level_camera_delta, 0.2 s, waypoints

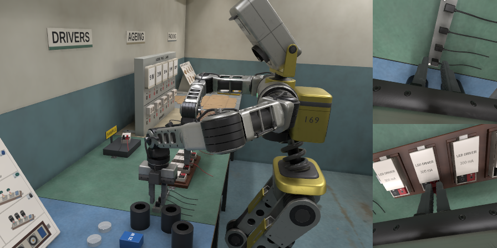R 21 485 1089, 0 100 0, 21 0 98, 8. L -72 507 829, 0 100 0, 98 0 -21, 25. Base. Camera 545, 1 29 96, 100 -4 0

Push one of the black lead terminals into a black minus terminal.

R500512500500500499492 L500500500 B500500500
